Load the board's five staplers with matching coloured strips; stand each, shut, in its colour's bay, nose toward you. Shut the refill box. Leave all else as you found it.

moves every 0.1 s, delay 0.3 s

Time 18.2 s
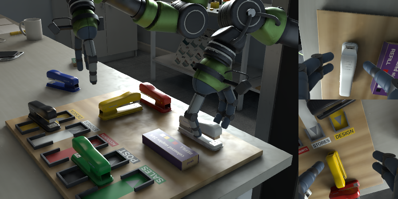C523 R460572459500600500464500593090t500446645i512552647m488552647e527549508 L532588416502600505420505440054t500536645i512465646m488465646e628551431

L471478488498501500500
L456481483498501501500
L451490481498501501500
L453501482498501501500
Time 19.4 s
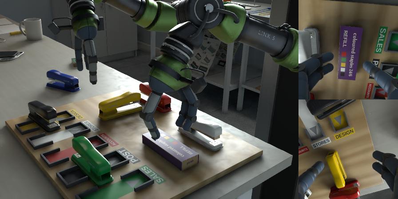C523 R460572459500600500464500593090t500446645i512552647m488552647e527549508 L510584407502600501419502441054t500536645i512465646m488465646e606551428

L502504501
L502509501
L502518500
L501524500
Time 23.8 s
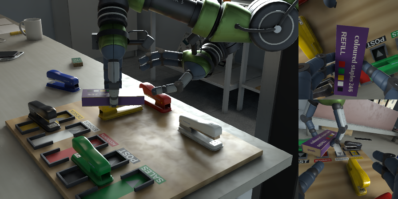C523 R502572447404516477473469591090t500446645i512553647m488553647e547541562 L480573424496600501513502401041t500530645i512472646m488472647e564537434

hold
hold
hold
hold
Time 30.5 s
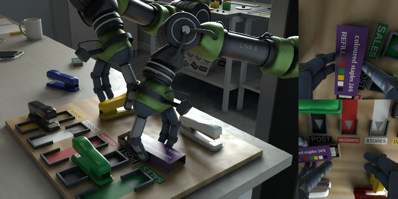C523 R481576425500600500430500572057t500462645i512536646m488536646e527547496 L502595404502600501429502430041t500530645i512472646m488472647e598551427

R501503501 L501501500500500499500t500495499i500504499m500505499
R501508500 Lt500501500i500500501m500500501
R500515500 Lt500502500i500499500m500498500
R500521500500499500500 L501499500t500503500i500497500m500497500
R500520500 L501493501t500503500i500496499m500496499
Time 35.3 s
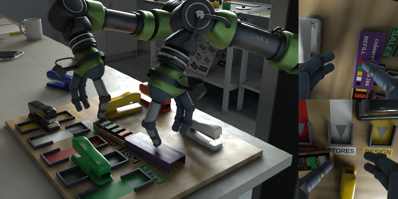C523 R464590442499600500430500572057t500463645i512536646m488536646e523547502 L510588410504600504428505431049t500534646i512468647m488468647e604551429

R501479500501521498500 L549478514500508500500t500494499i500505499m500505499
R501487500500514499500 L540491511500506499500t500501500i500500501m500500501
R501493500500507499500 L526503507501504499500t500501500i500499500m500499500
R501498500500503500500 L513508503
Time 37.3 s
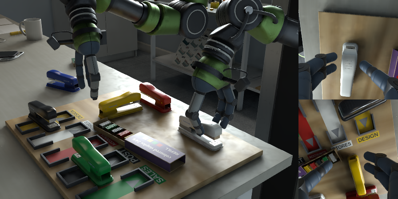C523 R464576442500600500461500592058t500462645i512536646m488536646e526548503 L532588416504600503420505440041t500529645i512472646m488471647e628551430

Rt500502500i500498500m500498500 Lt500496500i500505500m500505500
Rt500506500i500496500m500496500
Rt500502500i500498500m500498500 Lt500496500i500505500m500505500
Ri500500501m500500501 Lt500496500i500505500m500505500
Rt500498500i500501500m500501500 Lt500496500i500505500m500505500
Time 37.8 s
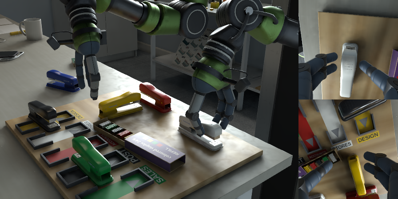C523 R464576442500600500461500592057t500462645i512536646m488536646e526548503 L532588416504600503420505440040t500529645i512472647m488472647e628551430

Ri500501500m500501500 Lt500496500i500505500m500505500
Lt500496500i500505500m500505500
Lt500496500i500505500m500505500
Lt500499500i500501500m500501500
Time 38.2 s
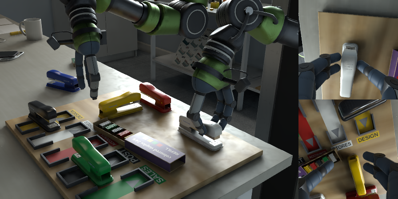C523 R464576442500600500461500592054t500464645i512535647m488535647e526548503 L532588416504600503420505440026t500523645i512479646m488479646e628551430

Lt500492497i500506498m500506498
Lt500484493i500512495m500512495
Lt500478490i500517493m500517493
R501496500
R501491500 Li500517493m500517493
R506491497503500495500 L500495501500499501500t500480492
R515495492508500486500 L500489501500497501500
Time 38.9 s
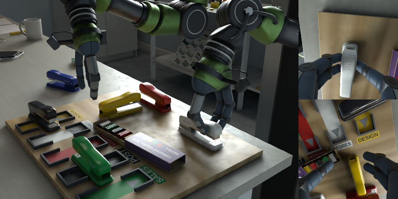C523 R464576442500600500461500592055t500464645i512535646m488535646e526548503 L532588416505600503420505440020t500519644i512482646m488482646e628551430

R526506486514499476500 L498484501500489500500
R533519481518499469500 L495484502500477500500
R537528480519498467500 L492486504500465501500
R536530481519499468500 L490490505500457502500
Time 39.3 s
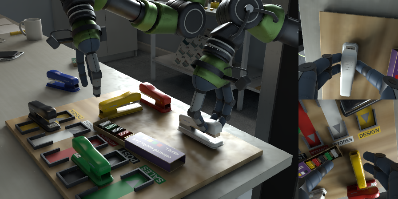C523 R467575441508600505461499592055t500464645i512535646m488535646e523547502 L532586416504600503421505438020t500519644i512482646m488482646e627551430

R531526485516499473500 L490492506501453505500
R524519489512499480500 L490493506502453509500
R516512493508500487500 L491494505503454514500
L492494505504456519500
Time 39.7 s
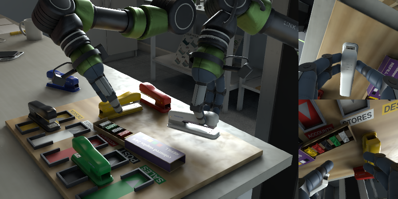C523 R479583435543587526458493590055t500464645i512535646m488535646e515542492 L529582417501600505451505413020t500519644i512482646m488482646e621552429

L493495505505458523500
L494495505507460526500
L494495505510461527500
L494496505514462526500
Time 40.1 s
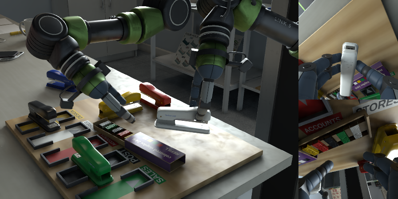C523 R484587433555576534456491590055t500464645i512535646m488535646e511538486 L526581419482598504500504400020t500519644i512482646m488482646e617552429

L493496504517462525500
L492496504520462523500
L492496505523463521500
L491495505526463519500
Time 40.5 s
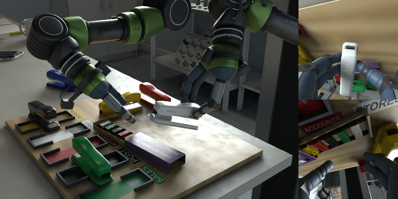C523 R484587433555576534457491590055t500464645i512535646m488535646e511538486 L523579420456590501536518408020t500519644i512482646m488482646e623551429

L491494505528464517500
L491495505530464514500
L491495505532465511500
L490495506533466508500
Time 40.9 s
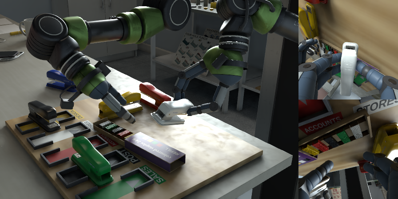C523 R484587433555576534457491590055t500464645i512535646m488535646e511538486 L519578422433575498563554444020t500519644i512482646m488482646e628551429

L490494505534466505500
L489494505534466501500
L489493505534466498500
L489493506533466495500
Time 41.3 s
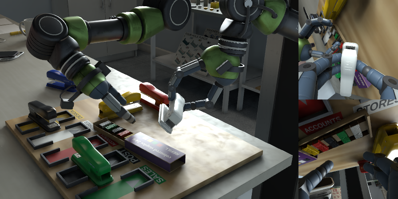C523 R484587433555576534457491590055t500464645i512535646m488535646e511538486 L516576423426567495567573488020t500519644i512482646m488482646e628551430

L489493506532465493500
L489493506532464491500
L489493506530464490500
L489493505529463488500
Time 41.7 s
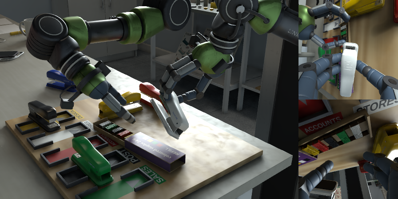C523 R484587433555576534457491590055t500464645i512535646m488535646e511538486 L511574425430571492560564548020t500519644i512482646m488482646e622552430

L489493505526463484500
L488493505523463480500
L488494505519463476500
L489494505516464473500
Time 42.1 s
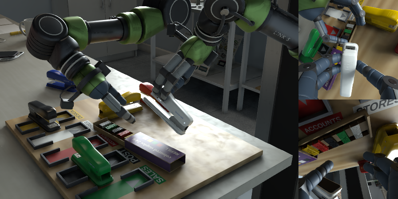C523 R484587433555576534457491590055t500464645i512535646m488535646e511538486 L508573427441580492540539583020t500519644i512482646m488482646e614552430

L489494505513463472500
L489495504510462472500
L490505504506466475500
L493524504504474481500
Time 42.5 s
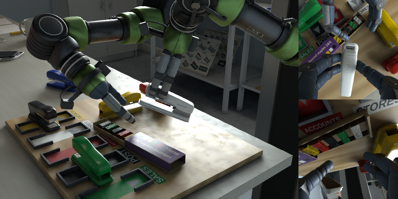C523 R484587433555576534457491590055t500464645i512535646m488535646e511538486 L504572428467594493506510599020t500519644i512482646m488482646e601551427

L496535502502483488500
L499535501501491494500
R502499500 L501524500
L501513500
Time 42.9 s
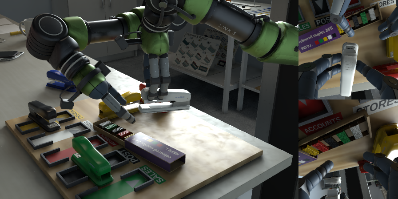C523 R484587433555576534457491590055t500464645i512535646m488535646e511538486 L501575429500600495467505594020t500519644i512482646m488482646e588548426

hold
Lt500481493m500518493
hold
hold
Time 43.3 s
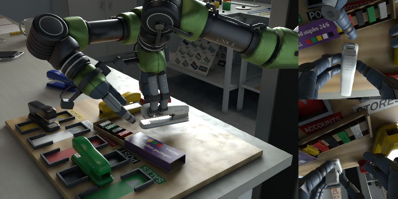C523 R484587433555576534457491590055t500464645i512535646m488535646e511538486 L501583429504600496463506593020t500519644i512482646m488482646e588548426

L502502501
L502505501500500499500
L502508502
L501509501
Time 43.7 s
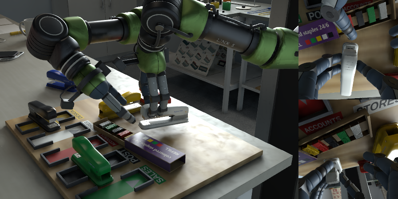C523 R484587433555576534457491590055t500464645i512535646m488535646e511538486 L501584429504600496463505593020t500520645i512483646m488483646e589548426

L501509501
L501507500
hold
hold
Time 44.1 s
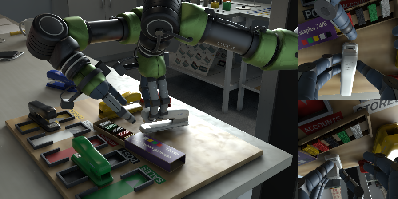C523 R484587433555576534457491590055t500464645i512535646m488535646e511538486 L501587430505600496463506593020t500520645i512483646m488483646e589548426

hold
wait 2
R505504502 L501500500t500490497i500509497m500509497
R510509504 Lt500501500i500501500m500501500
R515514506499499499500 Lt500501500i500499500m500499500
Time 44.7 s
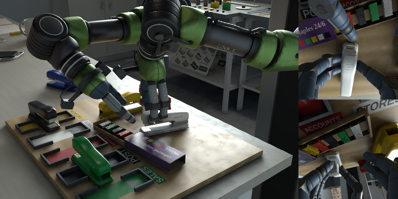C523 R484587433555576534457491590055t500464645i512535646m488535646e511538486 L501588430505600496463506593020t500520645i512483646m488483646e589549426

R516515506 L501500501500499500500t500502500i500497500m500497500
R513513505 L500500501500495500500t500503500i500496500m500496500
R509510504500500500500 L499500501499491501500t500508500i500491500m500490500
R505506502 L498500500499485501500t500508500i500491500m500491500
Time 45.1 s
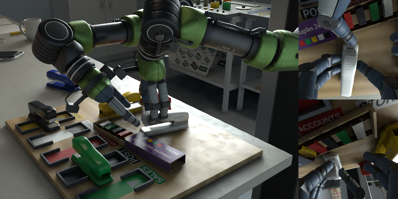C523 R487590434555576534456492590055t500464645i512535646m488535646e513540487 L501588430505600496463506593023t500522645i512482646m488482647e589549426

Rt500499501 L497500500498480501500
L497500500498480501500
L497499500498484501500
L498499500499490501500
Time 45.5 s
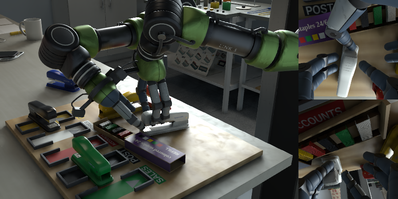C523 R489593435556576533456493590054t500465645i512535646m488535646e515541489 L501588430505600495452506588039t500529645i512473646m488473647e590549427

Rt500497501
hold
hold
Rt500496501
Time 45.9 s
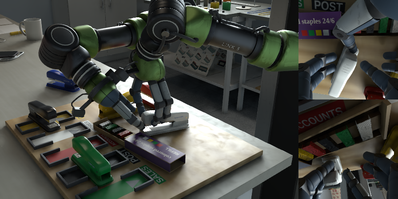C523 R489593434556576533456494590053t500465645i512535646m488535646e515541489 L500588430505600495438507578043t500531645i512471646m488471647e592549427

Rt500496502
Lt500488500i500511501m500488500
hold
Rt500495501 Li500512501
Li500511500
Lt500498501i500510499
Lt500498501i500515497
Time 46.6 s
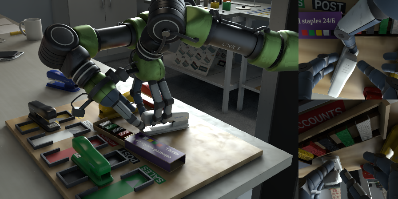C523 R489593434556576532456494590054t500465646i512535646m488535646e515541489 L499588430505600495437507577038t500525645i512475647m488466647e592549427

Rt500494501 Lt500496501i500516496
Lt500495500i500515496
Lt500493498
Lt500492496
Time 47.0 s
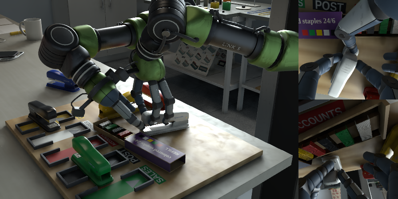C523 R489593434556576532456494590054t500465646i512535646m488535646e515541489 L500588430505600495437507577032t500520646i512483649m488459647e592549427

Rt500493500 Lt500491494
hold
hold
Rt500493501
hold
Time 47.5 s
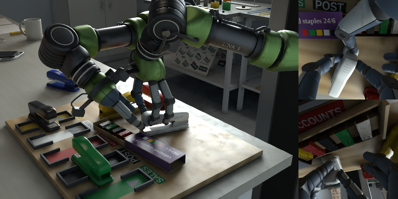C523 R489593435556576532456494590054t500464646i512535646m488535646e515541489 L500588430505600494437507577031t500520646i512483649m488459647e592549427

L501496501500500502500
L503491501500500503500
L506483502499500504500
Rt500493501 L509476504498500506500
L514471506497500507500
L518470508497500509500
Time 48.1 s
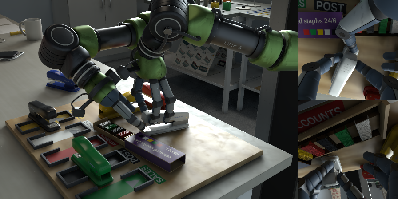C523 R489593435556576533456494590055t500464645i512535646m488535646e515541489 L500587430503600494437507577031t500519644i512483650m488459647e593549427

L523471510496500509500
L527473511497500509500
Rt500493502 L531476512496500509500
L534481514497500509500
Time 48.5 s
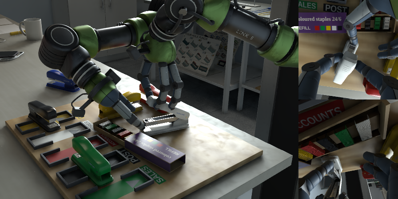C523 R489593435556576533456494590055t500464645i512535646m488535646e515541489 L504578431494599490436504577030t500519644i512483650m488459647e598551428

L536486514496500509500
L537491515497500509500
Rt500493501 L538497515497500509500
L538502515497500509500
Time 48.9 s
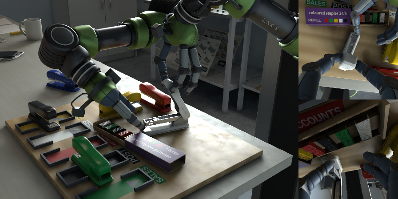C523 R489593435556576533456494590055t500464646i512535646m488535646e515541489 L512571435485598486436501577031t500519644i512483650m488459647e610552429

L537508514496500509500
L535512513496500509500
Rt500493500 L529513511497500507500
L522511508498500505500t500500502
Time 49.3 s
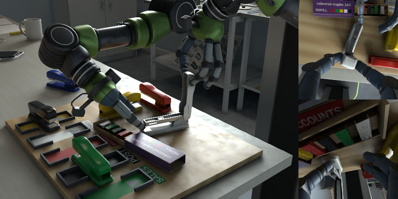C523 R489593435556576532456494590055t500463646i512535646m488535646e515541489 L525569440474595482436497577031t500519644i512483650m488459647e628551428

L513507505499500503500t500500503
Lt500499504
Lt500495502
Lt500491500
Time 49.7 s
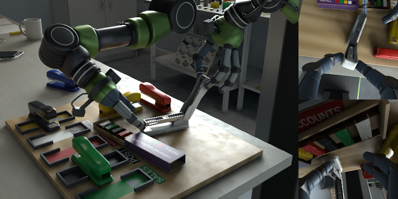C523 R490593435556576533456494590055t500463645i512535646m488535646e515541489 L534573444466592479436495577032t500521645i512485649m488459647e643547422

Rt500493501 Lt500487496
hold
R501501500501500501500t500506501i500492500m500492500
R497496499500500502500t500511500i500488500m500488500
R490489498496498507500t500512500i500488500m500488500 Lt500498495
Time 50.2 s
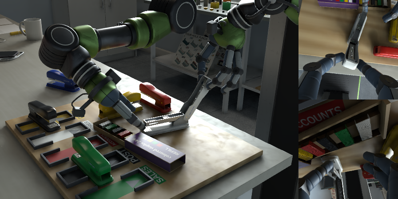C523 R490593435556576533456494590055t500463645i512535646m488535646e515541489 L535573444465591478437494577032t500522649i512485649m488459647e646546421

R481479497490494514500t500513500i500488500m500488500 Lt500500495
R477475499484489521500t500513500i500488500m500488500 Lt500501495
R478479503479484527500t500513500i500488500m500488500 Lt500494494
R481485506477481530500t500505498i500497499m500497499 Lt500488495
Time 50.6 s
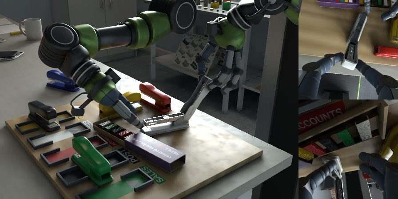C523 R488592434554578532456494590037t500472646i512526647m488526647e515541489 L535574444466591478437494577032t500521647i512484649m488459647e646546421

R484489508475480530500t500513494i500489496m500489496 Lt500487497
R486491507477482526500t500504499i500497499m500497499
R489494506482486519500t500512496i500490497m500490497
R493496504488491512500t500517491i500486494m500486494
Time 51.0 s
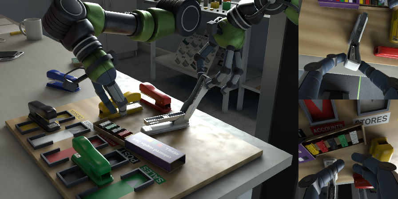C523 R481586434531593522446499584013t500485646i512514647m488514647e520544494 L535573444466591478436495577034t500525643i512489648m488459647e646546421

R497498502494495506500t500497503i500502502m500502502
Rt500494504i500505503m500505503
Rt500490505i500506503m500506503
Rt500495502
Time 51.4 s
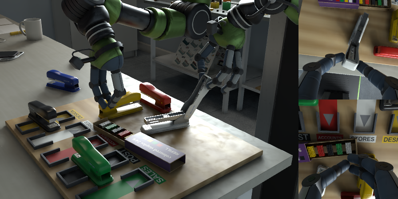C523 R475583436500600499430501571000t500497641i512505643m488505643e528548502 L535573444466591478437495577032t500521643i512486649m488459647e645546421

hold
R500500500
R498504499501500500500
R497508497
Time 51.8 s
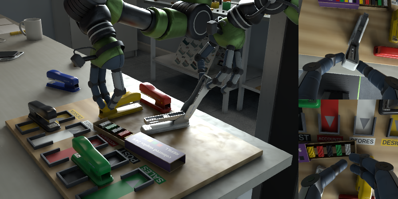C523 R475583436498600497428501570004t500489645i512510646m488510646e529548502 L535573444466591478437495577032t500521643i512486649m488459647e645546421

R494513495502501499500
R493517494502501498500
R495517496
R497516498501500499500
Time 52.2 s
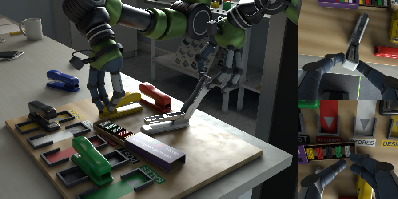C523 R474585435498600498428500570005t500488645i512510646m488510646e528548502 L535573444466591478437495577032t500521643i512486649m488459647e645546421

R499512499
R500509500
hold
hold
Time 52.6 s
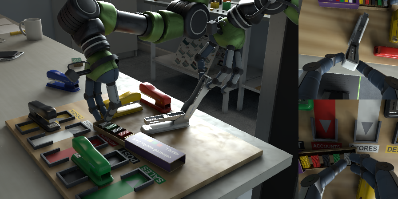C523 R473590433500600500429500570005t500488645i512510646m488510646e526547500 L535573444466591478437495577032t500521643i512486649m488459647e645546421

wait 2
Rt500505500i500496500m500496500
hold
Rt500505500
Rt500503500i500496500m500496500
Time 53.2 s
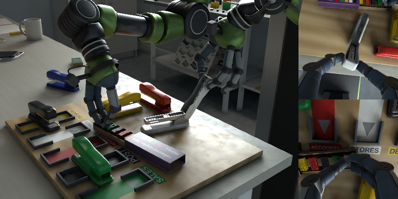C523 R473592433500600500429500570005t500488645i512510646m488510646e526547500 L535573444466591478437495577032t500521643i512486649m488459647e645546421

Rt500502499i500498500m500498500
Rt500505497i500496498m500496498
Rt500508496i500494497m500494497
hold
hold
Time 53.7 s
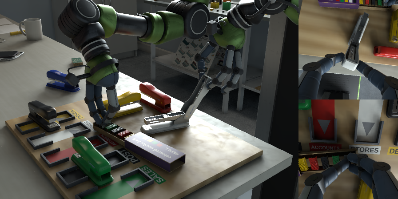C523 R472592433500600500429500570000t500493646i512507647m488507647e526547500 L535573444466591478437495577032t500521643i512486649m488459647e645546421

hold
R501499500
R502493500500501500500
R508486500501503501500
R522479498503508503500
R538476496505514504500
R553477494507520505500
R562481492508523505500
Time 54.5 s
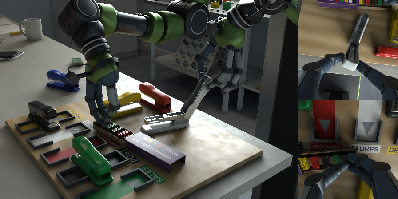C523 R473591433500600500429500571000t500493645i512507646m488507646e526548500 L535573444466591478437495577032t500521643i512486649m488459647e645546421

R563488492508524505500
R555496493507521505500
R537505496505514503500
R520511499503508501500
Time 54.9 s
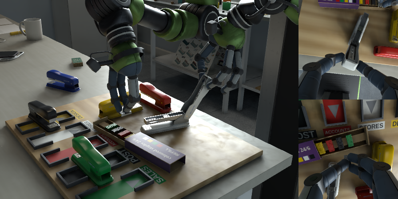C523 R488583432495600508445491583000t500493645i512507646m488507646e535550504 L535573444466591478437495577032t500521643i512486649m488459647e645546421

R508509500
hold
hold
hold
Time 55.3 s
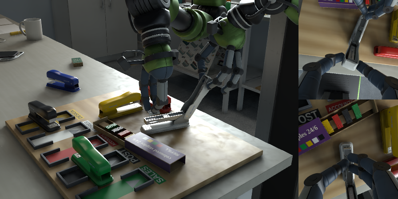C523 R502583430493598516462483591000t500493645i512507646m488507646e542551508 L535573444466591478437495577032t500521643i512486649m488459647e645546421

R500501504499501500500
R499501507498502500500
R499502507
R500503504
